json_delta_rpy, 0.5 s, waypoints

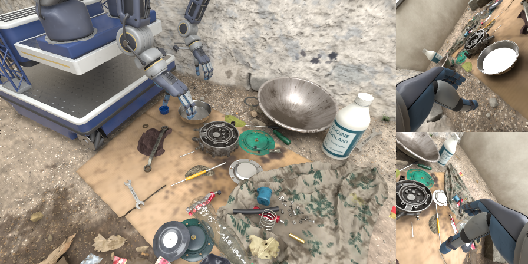R 619 -154 258, 0 0 -100, 100 0 0, 81, tips 13 -10 103, 18 89 104, 3 90 105, -11 90 102. L 479 248 135, 8 -7 -99, -91 39 -10, 49, tips 13 -10 105, 18 -71 105, 3 -73 105, -10 -70 102. Camera 943 -597 657, -37 63 -68, 87 49 -2

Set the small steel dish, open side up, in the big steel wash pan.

{"right": {"position": {"x": 0.0, "y": 0.0, "z": -0.2}}, "left": {"position": {"x": -2.5, "y": -41.1, "z": -19.9}, "rotation": {"roll": -2.0, "pitch": -4.9, "yaw": -20.5}, "grip": 0.45, "thumb": {"thumb_x": 0.1, "thumb_y": -4.3, "thumb_z": -0.8}, "index": {"index_x": 0.0, "index_y": 4.8, "index_z": -0.6}, "middle": {"middle_x": 0.0, "middle_y": 6.2, "middle_z": -0.6}, "ring": {"ring_x": 0.0, "ring_y": 1.6, "ring_z": 0.0}}}
